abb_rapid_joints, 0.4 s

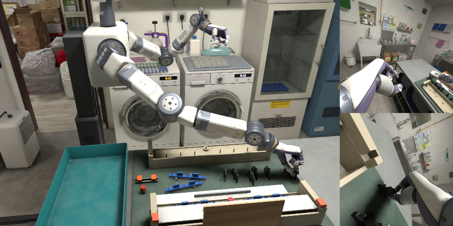R joints 54 39 -34 31 55 -24 -40, 747 -603 46, 29 -45 -84, 96 19 23, 0, tips 15 39 125, 17 55 127, 6 44 74, -10 40 66, -21 39 59. L joints 55 21 -22 99 61 -74 49, 622 43 375, 0 -78 -62, -98 12 -15, 8, tips 15 -30 125, 15 -63 126, 6 -43 74, -10 -41 66, -21 -39 60. Torso joints 780. Camera 215 -1324 717, 8 88 -47, 100 -10 -1
T_ROB_R: MoveAbsJ [54.3,39.3,-34.4,30.6,54.7,-23.8,-39.9], vmax, fine, tool0;
T_ROB_R: g_MoveTo 0.0;
T_ROB_R: Set_thumb [15.1,39.4,125.4];
T_ROB_R: Set_index [16.6,54.8,126.5];
T_ROB_R: Set_middle [6.3,43.7,74.0];
T_ROB_R: Set_ring [-9.8,40.1,65.8];
T_ROB_R: Set_little [-21.1,39.0,59.4];
T_ROB_L: MoveAbsJ [55.0,20.7,-21.6,99.4,60.6,-74.4,49.4], vmax, fine, tool0;
T_ROB_L: g_MoveTo 8.1;
T_ROB_L: Set_thumb [14.8,-30.3,124.6];
T_ROB_L: Set_index [15.1,-63.2,125.6];
T_ROB_L: Set_middle [6.4,-43.4,74.1];
T_ROB_L: Set_ring [-9.5,-40.7,65.9];
T_ROB_L: Set_little [-21.1,-39.1,59.5];
Set_torso [779.9];

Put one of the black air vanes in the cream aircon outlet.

T_ROB_R: MoveAbsJ [54.1,43.1,-34.3,39.7,49.1,-30.0,-31.6], vmax, fine, tool0;
T_ROB_R: Set_thumb [16.1,47.4,121.4];
T_ROB_R: Set_index [17.6,47.3,123.5];
T_ROB_R: Set_middle [6.3,43.7,71.0];
T_ROB_R: Set_ring [-9.8,40.1,62.8];
T_ROB_R: Set_little [-20.1,39.0,56.0];
T_ROB_L: MoveAbsJ [55.0,20.7,-21.6,99.5,60.6,-74.5,49.4], vmax, fine, tool0;
T_ROB_L: g_MoveTo 8.0;
T_ROB_L: Set_thumb [14.7,-30.4,124.6];
T_ROB_L: Set_index [14.9,-63.3,125.6];
T_ROB_L: Set_middle [6.3,-43.5,73.5];
T_ROB_L: Set_ring [-9.5,-40.8,66.0];
T_ROB_L: Set_little [-20.8,-39.0,59.5];
